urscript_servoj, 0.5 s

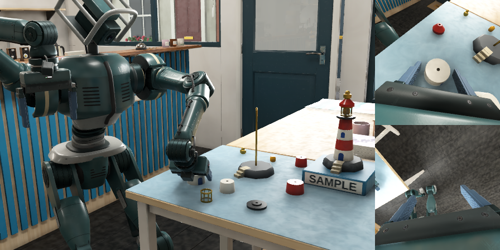R joints -20 136 30 103 -48 83 -149, 411 -298 275, 0 0 -100, 0 -100 0, 110. L joints 91 0 -124 60 110 -112 1, 437 137 21, -46 61 -64, 80 60 0, 78. Torso joints 314. Base. Camera 1436 -620 497, -78 57 -24, 59 80 -3
servoj([-0.3575, 2.3670, 0.5262, 1.8000, -0.8452, 1.4435, -2.6034]) # right
rq_move(0) # right
servoj([1.5831, 0.0086, -2.1624, 1.0421, 1.9206, -1.9461, 0.0169]) # left
rq_move(74) # left
set_torso([0.314])
set_base([0.000, 0.000, 0.0000])

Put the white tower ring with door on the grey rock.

servoj([1.5836, 0.0095, -2.1621, 1.0429, 1.9202, -1.9456, 0.0172]) # left
rq_move(202) # left
